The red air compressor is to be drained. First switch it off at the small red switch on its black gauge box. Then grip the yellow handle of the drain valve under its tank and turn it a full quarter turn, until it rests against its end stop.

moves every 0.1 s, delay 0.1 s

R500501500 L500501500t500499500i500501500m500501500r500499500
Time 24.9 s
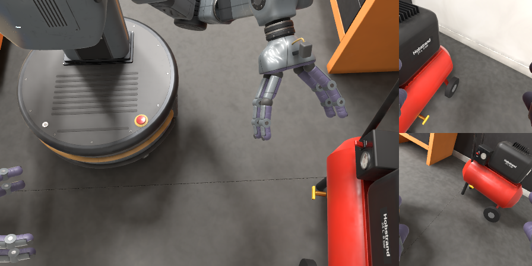C568 R412674280588537531544464418151t522413676i522587676m478587676r478413676e302692345 L554668326525547415405493469151t522588676i522412676m478412676r478588676e495715441

L504508501501498500500t500491500i500509500m500509500r500491500
L511518503502494501500t500488500i500512500m500512500r500488500
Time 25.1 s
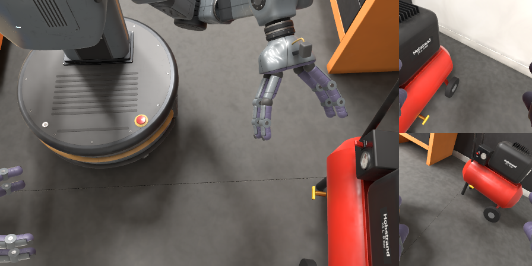C568 R412674280588537531544464418151t522413676i522587676m478587676r478413676e302692345 L554669326525547416405494468151t522587676i522413676m478413676r478587676e495715441

L517529505503489501500t500489500i500511500m500511500r500489500
L522537506505486501500t500492500i500511500m500511500r500489500
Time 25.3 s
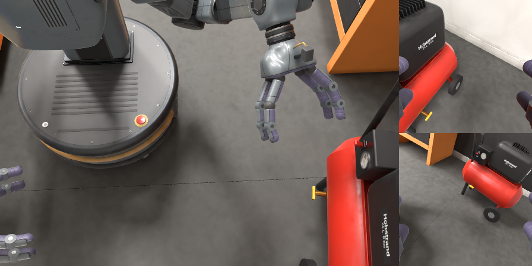C568 R412674280588537531544464418151t522413676i522587676m478587676r478413676e302692345 L557673327529549418407493463136t522577676i522423676m478423676r478577676e493715442

L524541507505485501500t500495500i500504500m500504500r500496500e485501505
L525542507505485502500t500495500i500504500m500504500r500496500e487503502
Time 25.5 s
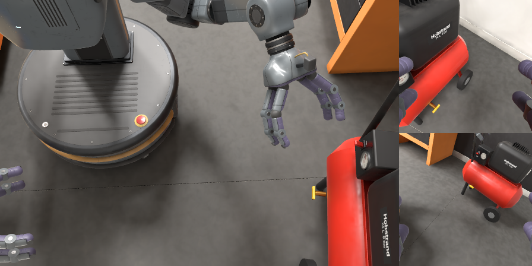C568 R412674280588537531544464418151t522413676i522587676m478587676r478413676e302692345 L563682328538553424412494452125t522573676i522428676m478428676r478572676e489716444

L526542508505486502500t500502500e491503500
L526542507506486501500t500498501i500514501m500514501r500486501e494502498
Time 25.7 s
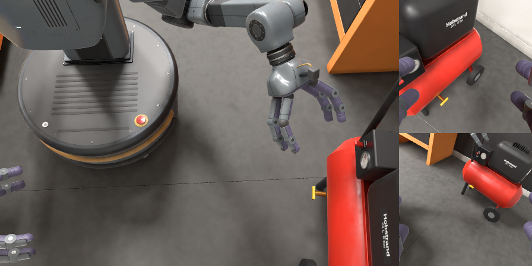C568 R412674280588537531544464418151t522413676i522587676m478587676r478413676e302692345 L569691330545556430418495443121t522570676i522429676m478429676r478571676e486716445

L525542507506486501500t500499500i500503500m500503500r500497500e496503496
L525540507505487502500t500496500i500504500m500504500r500496500e498503494
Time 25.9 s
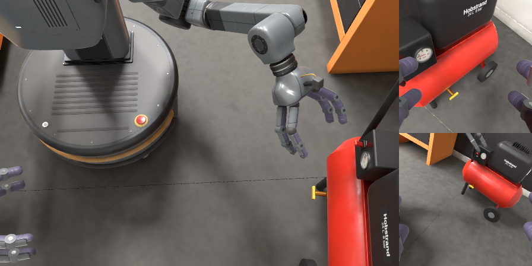C568 R412674280588537531544464418151t522413676i522587676m478587676r478413676e302692345 L574700332551559438425497434116t522571677i522436677m478436677r478564677e484717444

L521536506505489502500t500486500i500515500m500515500r500485500e499504493
L517528504504491501500t500499499i500497499m500497499r500503499
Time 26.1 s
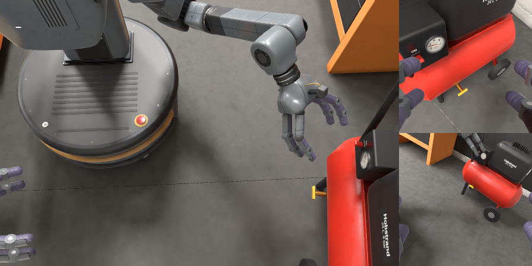C568 R412674280588537531544464418151t522413676i522587676m478587676r478413676e302692345 L580709334556562445431498428113t522568677i522436676m478436676r478564676e483718443

L510518503502494500500
L504507501i500489499m500489499r500511499
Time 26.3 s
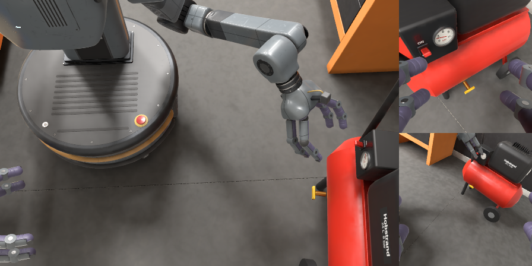C568 R412674280588537531544464418151t522413676i522587676m478587676r478413676e302692345 L583714335559564450436499424103t522563676i522441677m478441677r478559677e483718442

hold
hold
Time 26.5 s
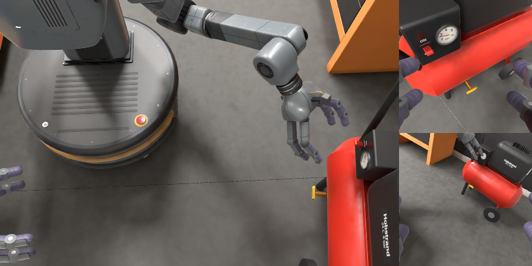C568 R412674280588537531544464418151t522413676i522587676m478587676r478413676e302692345 L584715335559564451436500423115t522568676i522434676m478434676r478566676e482719442

hold
hold
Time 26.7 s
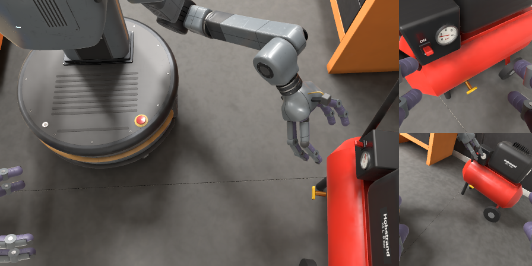C568 R412674280588537531544464418151t522413676i522587676m478587676r478413676e302692345 L584715335559564451436500423115t522568676i522433676m478433676r478567676e482719442

L508504494
L516508487501500500500
